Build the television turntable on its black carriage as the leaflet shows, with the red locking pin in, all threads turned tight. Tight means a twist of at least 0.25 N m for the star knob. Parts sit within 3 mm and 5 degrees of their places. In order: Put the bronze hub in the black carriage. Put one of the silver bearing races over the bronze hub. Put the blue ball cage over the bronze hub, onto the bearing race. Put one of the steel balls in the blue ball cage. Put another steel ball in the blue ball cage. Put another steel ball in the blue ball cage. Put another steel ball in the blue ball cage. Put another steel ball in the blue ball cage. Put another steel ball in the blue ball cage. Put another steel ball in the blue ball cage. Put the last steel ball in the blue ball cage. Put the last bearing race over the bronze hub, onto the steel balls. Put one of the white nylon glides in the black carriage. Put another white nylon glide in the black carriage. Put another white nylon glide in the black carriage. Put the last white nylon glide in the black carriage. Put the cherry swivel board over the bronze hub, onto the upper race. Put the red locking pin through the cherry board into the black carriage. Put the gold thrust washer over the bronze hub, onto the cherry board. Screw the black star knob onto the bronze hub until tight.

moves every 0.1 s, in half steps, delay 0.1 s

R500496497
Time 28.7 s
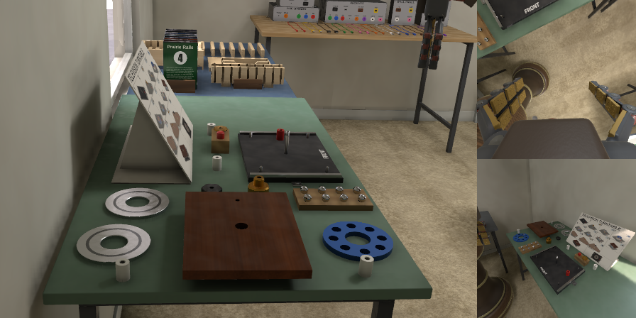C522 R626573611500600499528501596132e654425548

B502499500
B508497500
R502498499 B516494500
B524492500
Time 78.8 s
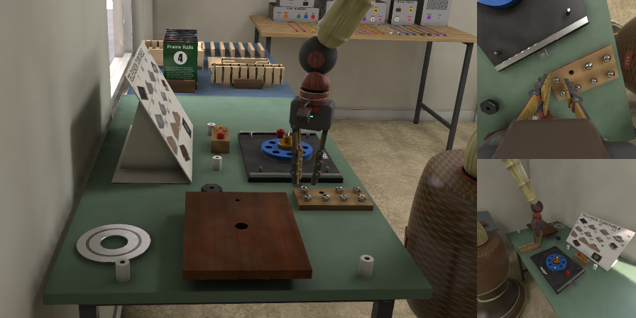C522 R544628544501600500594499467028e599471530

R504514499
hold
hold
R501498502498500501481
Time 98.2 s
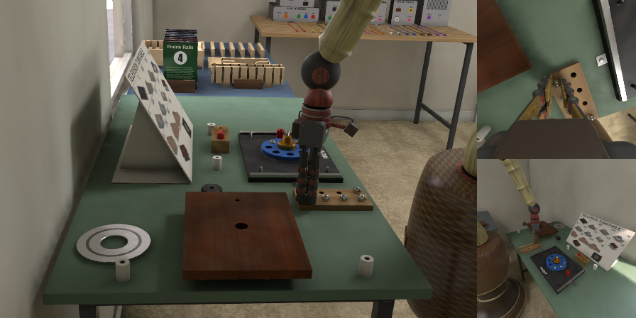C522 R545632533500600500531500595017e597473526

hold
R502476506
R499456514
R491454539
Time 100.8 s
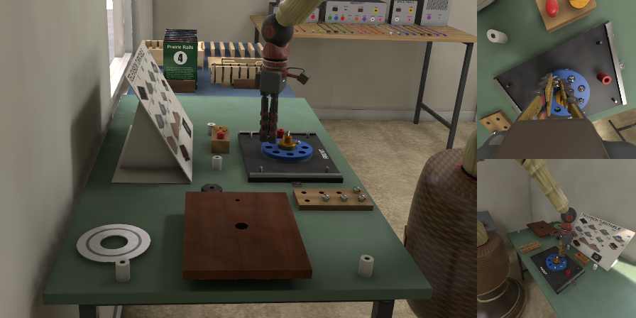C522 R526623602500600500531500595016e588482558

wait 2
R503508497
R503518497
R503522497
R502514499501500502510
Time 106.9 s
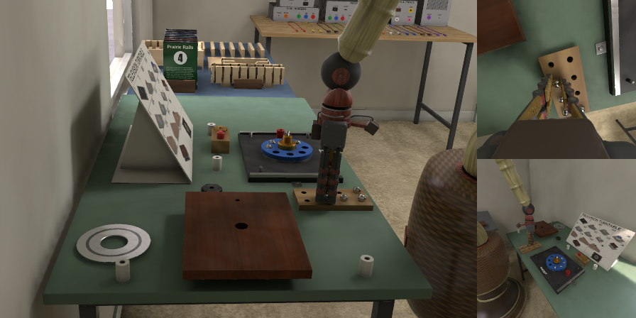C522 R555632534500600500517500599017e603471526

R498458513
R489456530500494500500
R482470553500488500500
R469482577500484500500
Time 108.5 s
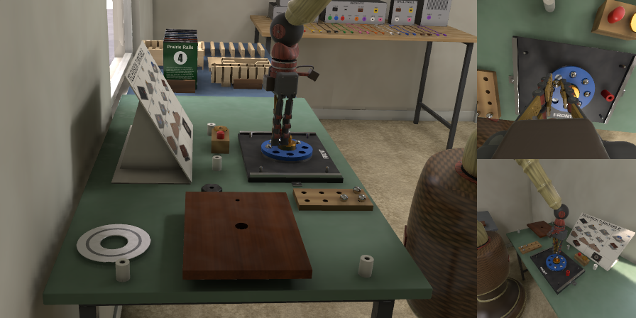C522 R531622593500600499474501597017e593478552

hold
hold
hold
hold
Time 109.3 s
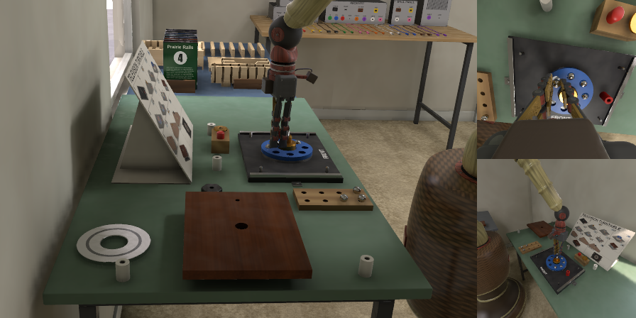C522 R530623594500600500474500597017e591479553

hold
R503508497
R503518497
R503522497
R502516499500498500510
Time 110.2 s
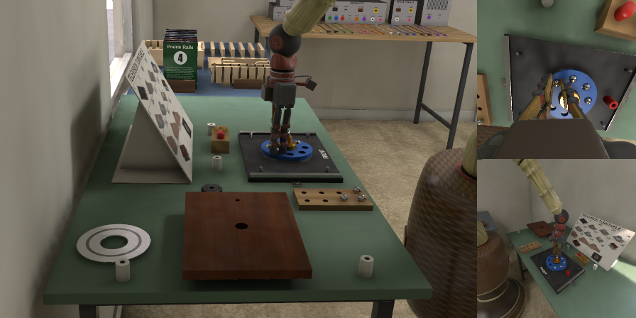C522 R530628593500600500473500596019e589482555

hold
hold
hold
R505478493
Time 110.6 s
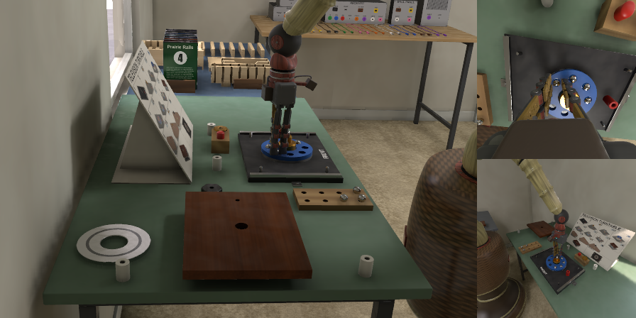C522 R530628593500600500473500596022e589481554

R509462487500502500505
R519458467
R535474443
R545488421
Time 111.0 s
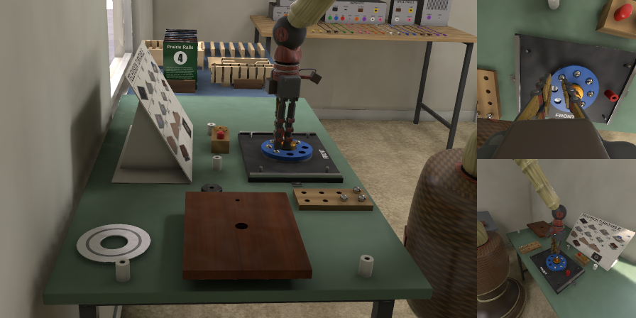C522 R533622589500600500474500597024e593478551

R553494409
R557496403500502500500
R559496404
R559496404497502500500
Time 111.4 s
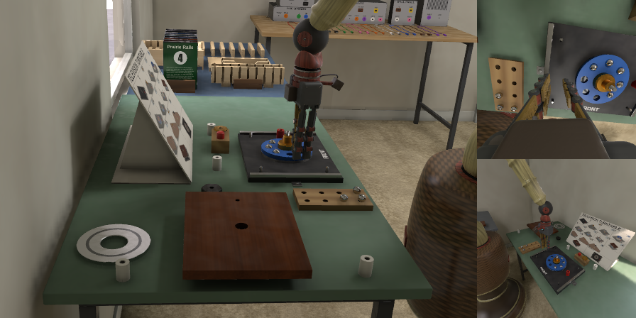C522 R544621570500600501475499597028e602471541

R558496405
R558496405
R556496406499502498500
R555496410
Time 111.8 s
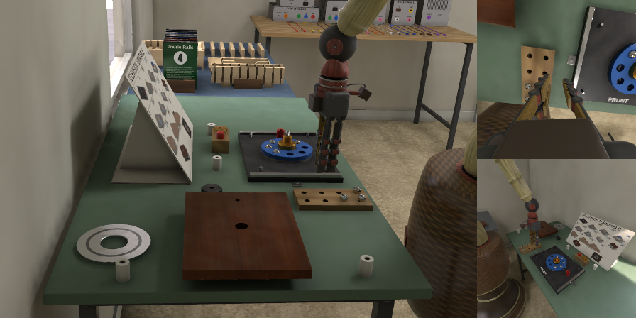C522 R556621550499600501476499597028e611467531

R550498420
R535508443
R519516467
R506514489
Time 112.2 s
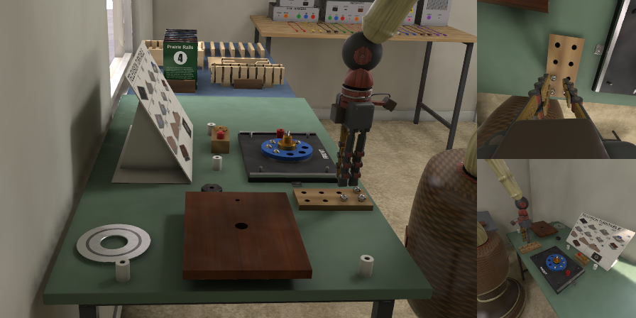C522 R565622535500600502476498597028e619465524

R503504497
hold
R503496500498500501500
hold
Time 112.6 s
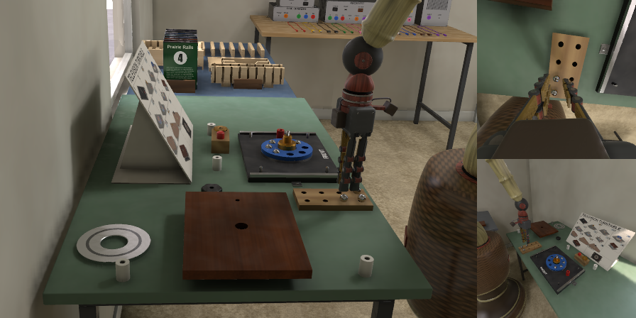C522 R565624534500600501476499597028e618465524

hold
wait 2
R503498503
hold
hold
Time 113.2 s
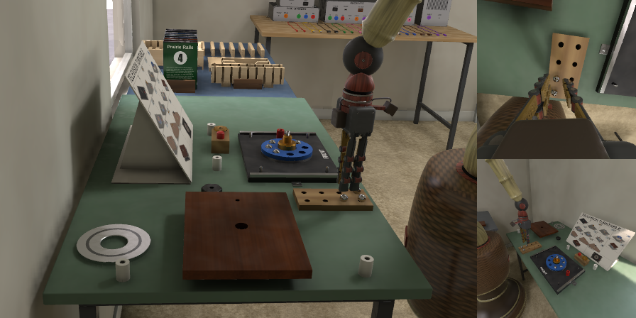C522 R565624534500600500476500597028e618465524

hold
R504516502
R504536502
R503542500
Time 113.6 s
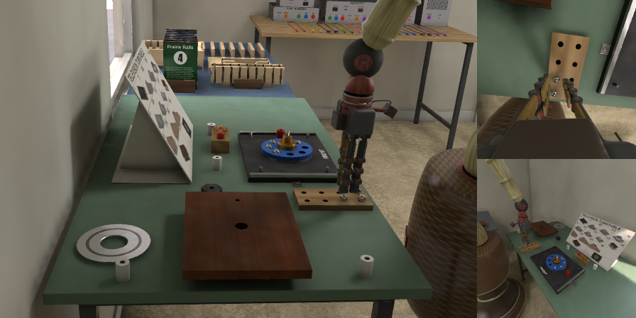C522 R566627534500600500476500597028e616466524

R500530500
R504514502
R504502502
hold
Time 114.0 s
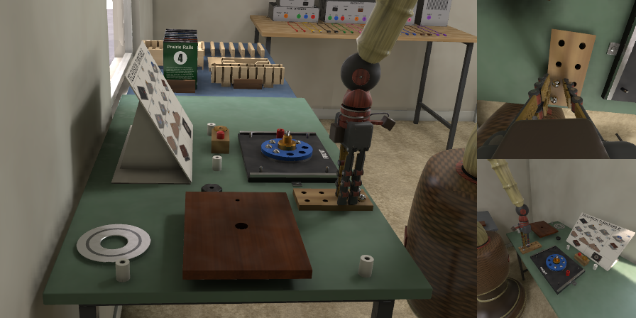C522 R565632534500600500476500597028e610469526

R503496500500500500482
hold
hold
hold
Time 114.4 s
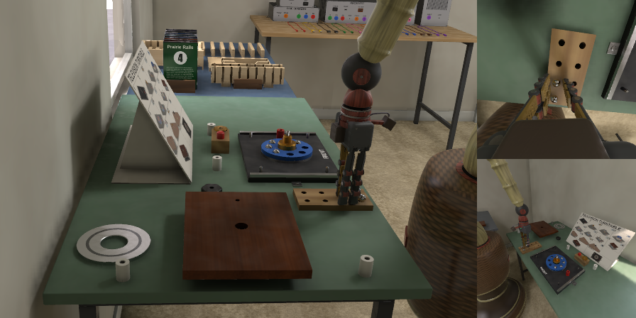C522 R566632534500600500476500597027e610469526

hold
hold
hold
hold
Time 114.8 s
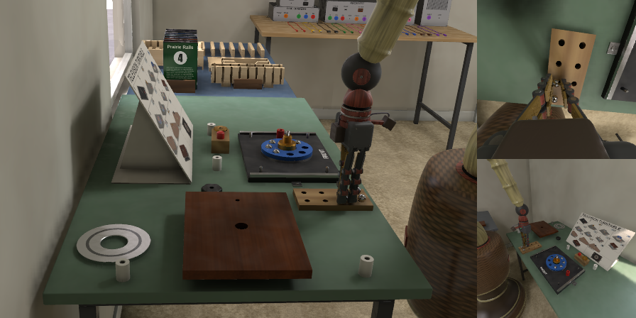C522 R566632534500600500476500597017e610469526

hold
hold
R500476506
R499456514
R494456539
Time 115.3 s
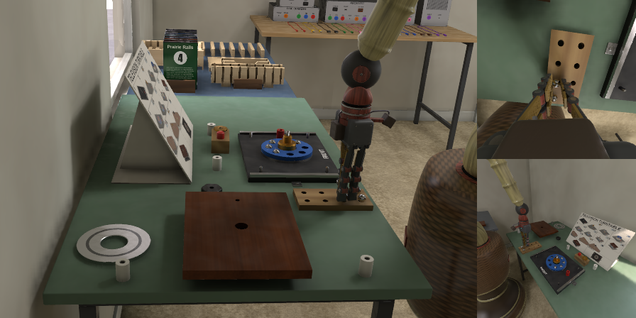C522 R565630535500600500476500597017e611469525

R491472566
R480482594
R478488609
R479490616
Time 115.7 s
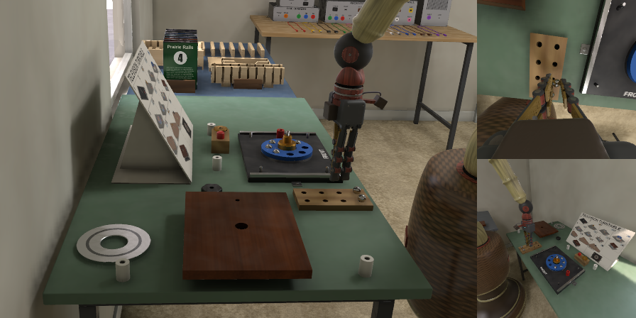C522 R562624550500600499476501597017e614466529

R479490616
R480490615
R480490615
R478490615
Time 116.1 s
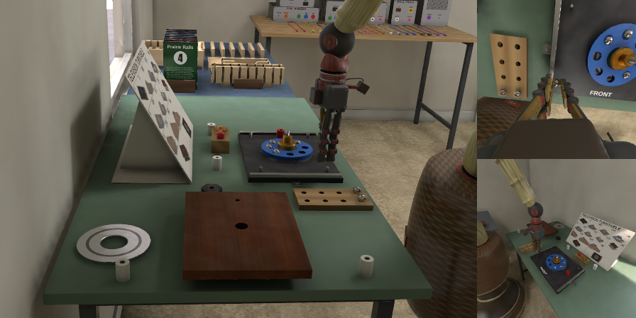C522 R558623573500600499476501597017e610469540

R478490615
R479492608
R480494596
R485504568
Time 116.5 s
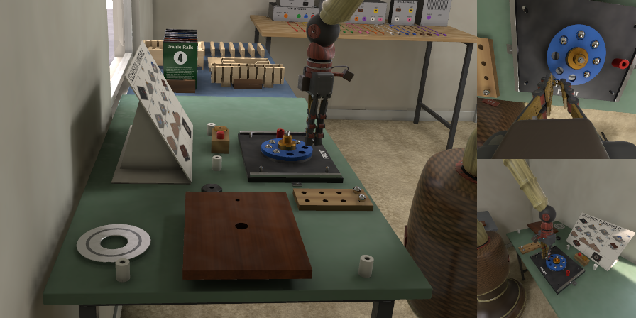C522 R553621596500600499477501597017e605473551

R493514538
R499514514
R500504503503500500500
hold
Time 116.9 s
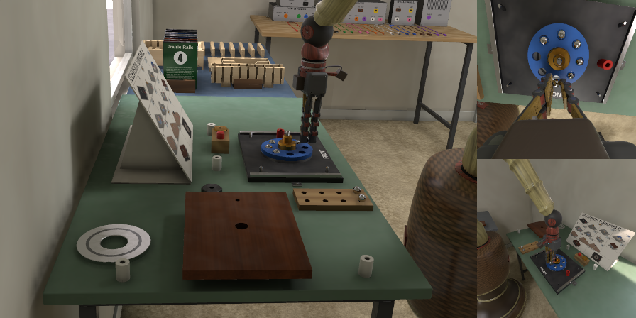C522 R551624604500600500477500597017e602476557

hold
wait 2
R502496496
hold
R502496496
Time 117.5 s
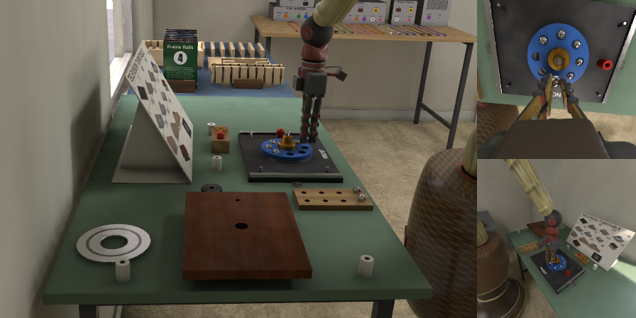C522 R551624604500600500477500597017e602476557

hold
hold
R502508499
R502518499
R503520497
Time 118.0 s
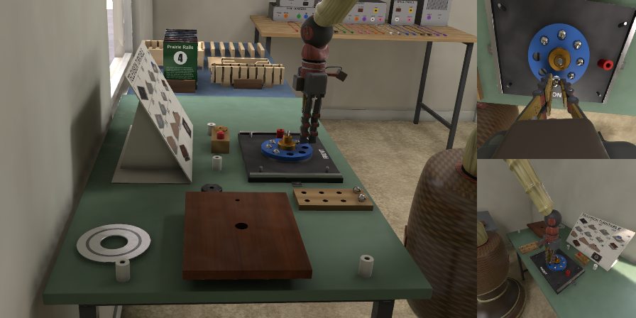C522 R551624604500600500477500597017e602476557

R502514499501500502510
R503506497501500502506
hold
hold
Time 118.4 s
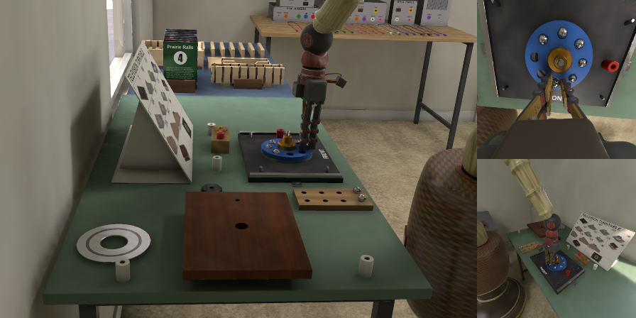C522 R551628604500600500477500597017e600478559

hold
hold
hold
hold
R502478493
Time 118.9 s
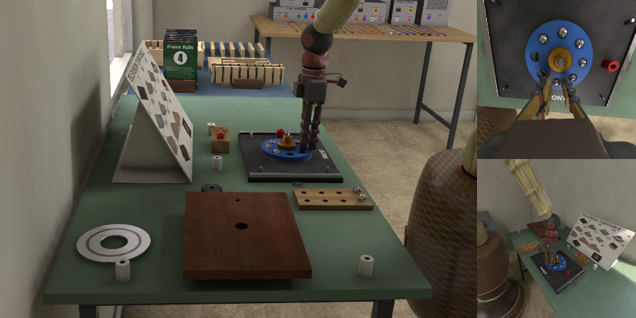C522 R551628604500600500477499597023e600478559

R505462488500500500505
R512460468500502500500
R524474445500506500500
R532486424500508500500
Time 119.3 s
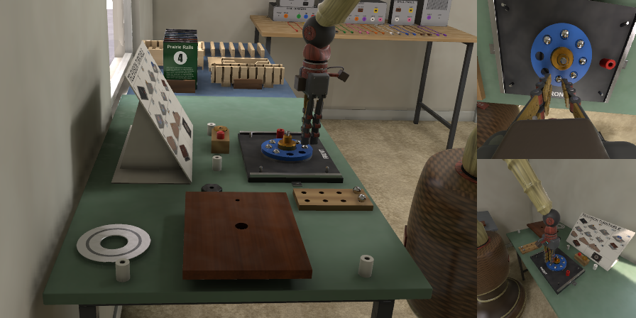C522 R552623601500600500477499597023e604475555

R538492409500508500500
R540496402499508498500
R541498401497508500500
R541498401497508500500
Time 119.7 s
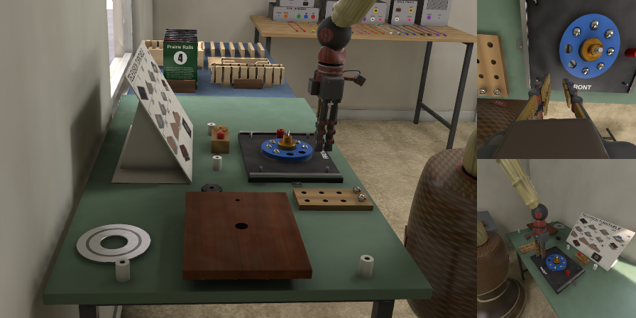C522 R560621583500600501483499599028e610469544

R541496401497508500500
R541496401497508500500
R541496404497508500500
R539498411497506500500
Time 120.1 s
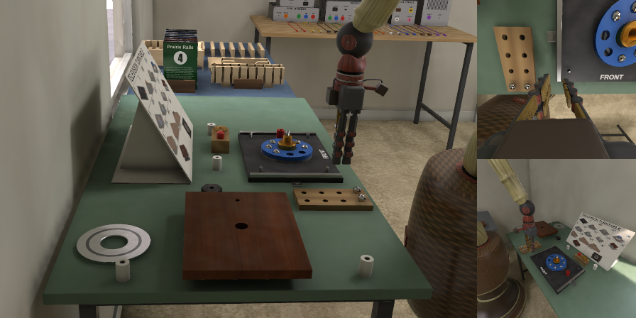C522 R568621563500600501489499599028e618465533

R534500420497506500500
R522508446
R512516471497502500500
R506514489
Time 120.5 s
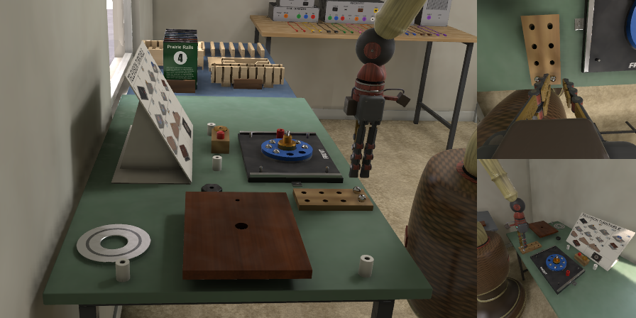C522 R575622547500600501493499600028e625464527

hold
hold
hold
hold
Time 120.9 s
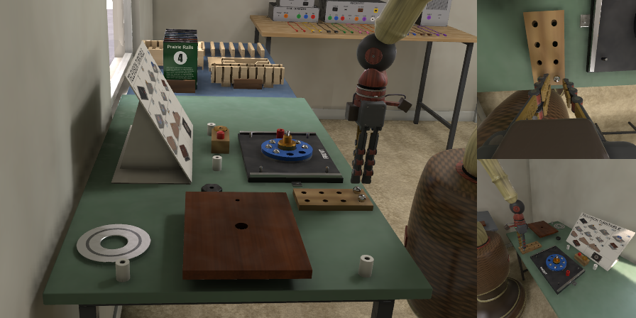C522 R575624545500600500493500600028e623464527

R501498502
R501498504
hold
hold
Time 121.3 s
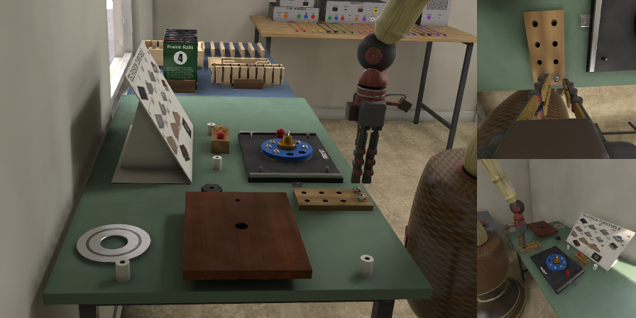C522 R575624545500600500493500600028e623464527

hold
R503518500
R502536499
R502540499
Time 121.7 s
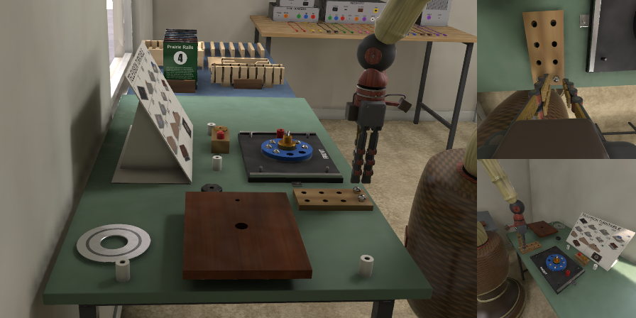C522 R575625546500600500493500600028e622465528

R503530500
R503514500501502502500
hold
R503498500
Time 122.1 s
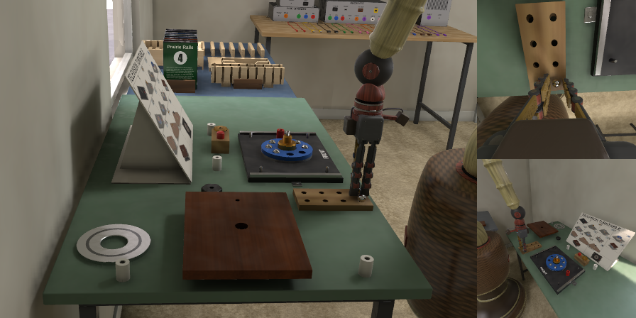C522 R575632545500600500494500600028e615468530

R501498502500500500482
R501498502
hold
hold
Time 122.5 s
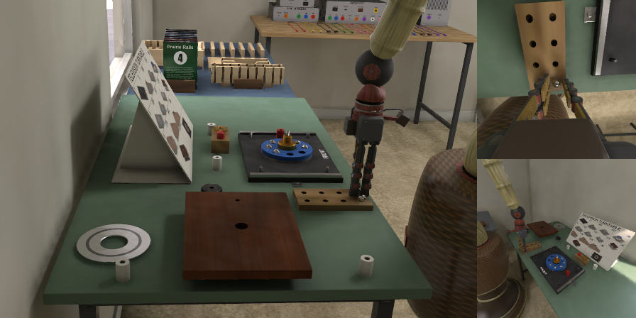C522 R575632545500600500494500600028e615468530

hold
hold
hold
hold
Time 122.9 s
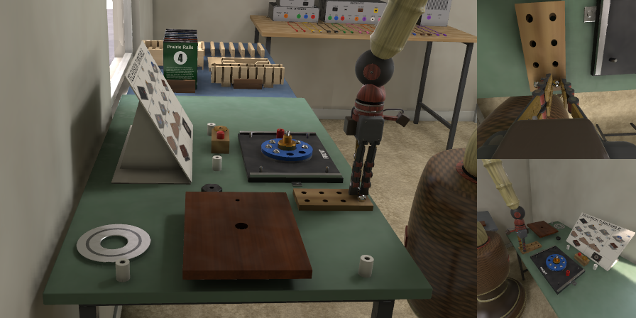C522 R575632545500600500494500600017e615468530

hold
hold
R500476506
R495456512
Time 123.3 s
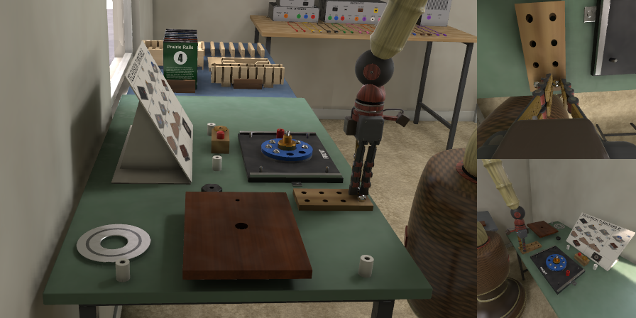C522 R575632545500600500494500600017e615468530

R485456532500506500500
R473470555500512500500
R459482578500516500500
R449486594500518500500
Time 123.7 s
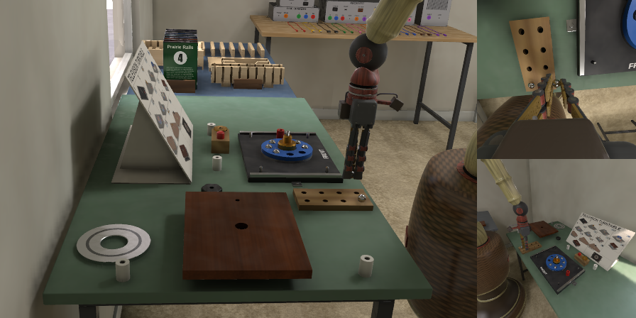C522 R571625553500600500500500600017e619466530

R449488600502520499500
R449488600503520500500
R450486598504520502500
R451488596503520500500
